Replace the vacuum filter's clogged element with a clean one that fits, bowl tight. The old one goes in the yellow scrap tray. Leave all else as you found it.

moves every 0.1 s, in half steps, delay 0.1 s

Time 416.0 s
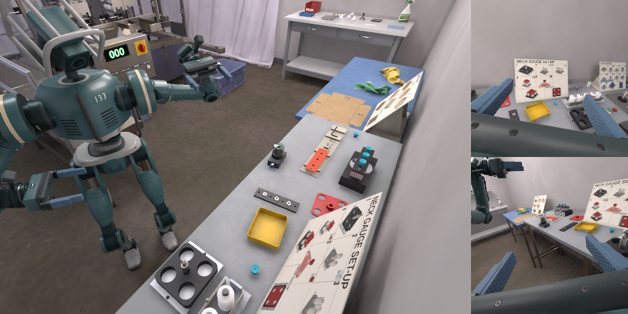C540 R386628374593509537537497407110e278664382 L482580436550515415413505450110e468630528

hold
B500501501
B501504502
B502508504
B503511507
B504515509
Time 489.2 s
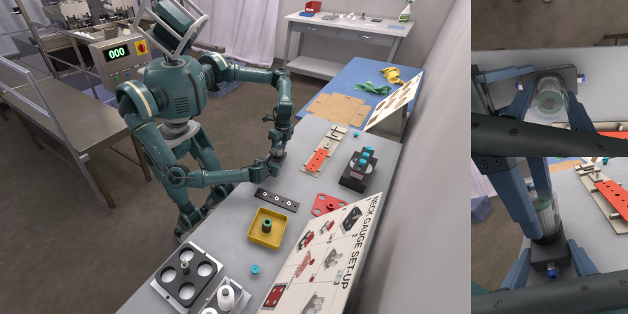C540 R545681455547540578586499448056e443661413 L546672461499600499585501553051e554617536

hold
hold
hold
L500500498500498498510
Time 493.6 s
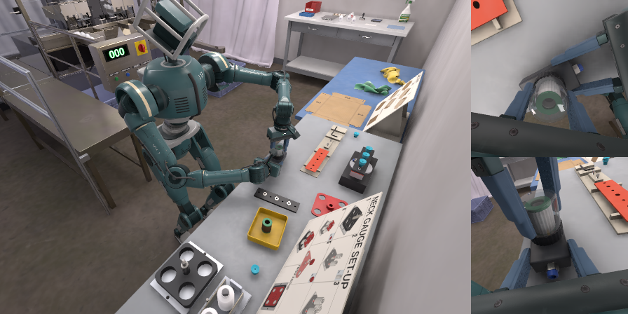C540 R545681455547541578586500448056e443661413 L546672460500600500402500480051e554620535

L500500502502612500500
L500500502502612500500
L500500500502614500500e501488498
L500500500502614500500
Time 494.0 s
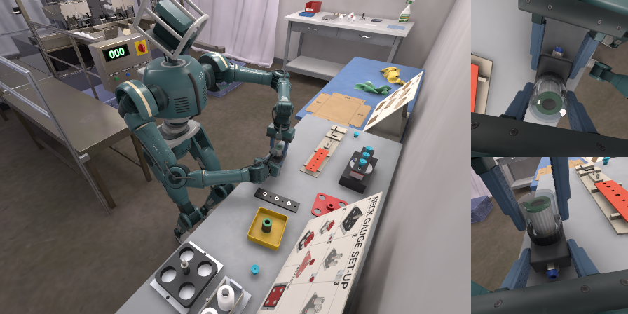C540 R545681455547541578586500449056e443661413 L546672460500600499419501559051e554619536

L502500500502614500500
L502500500502612500500
L502500500502612500500
L502500500502612500500
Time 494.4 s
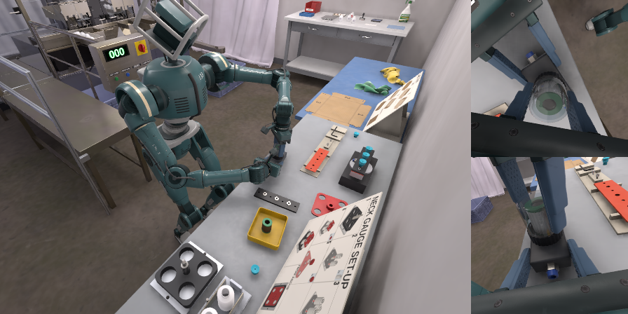C540 R545681455547540578586500448056e443661413 L546672460500600499500501600051e554617536

L502500500502614500500
L500500500502614500500
L500500500501608498500
L500500500501586498500
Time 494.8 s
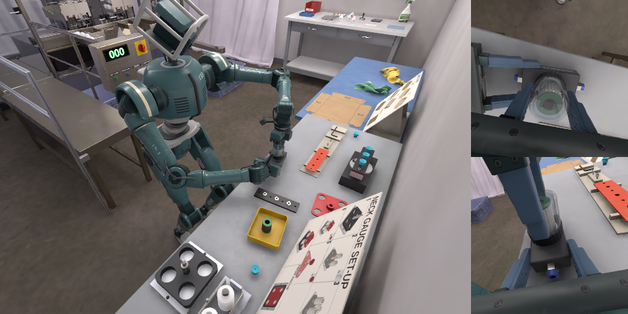C540 R545681455547540578586500448056e443661413 L546672461499600499567501575051e554617536

L502500500502564500500
L500500498502552500500
L500500498501546498500
L498500499500532500500
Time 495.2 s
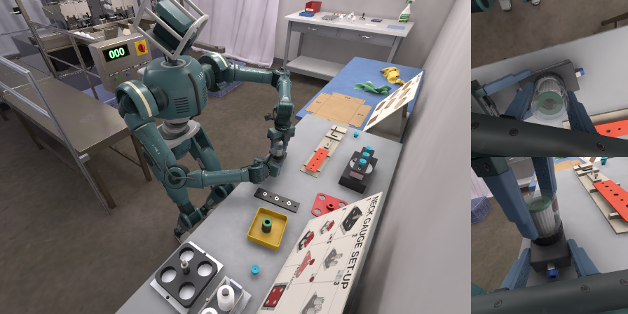C540 R545681455548540578585500447056e443661413 L546672461500600500592500538051e554617536

hold
L498500500
hold
R499500502500494500520 L498500500500506500522
